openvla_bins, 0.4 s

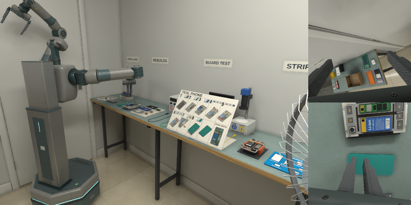R -250 -68 1898, 0 97 26, -87 12 -47, 16. L -1137 -602 1484, -67 71 24, 69 46 56, 128. Base. Camera 1345, 0 -97 -26

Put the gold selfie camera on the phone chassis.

70 112 169 127 170 139 32 128 128 128 128 128 128 255 128 128 128
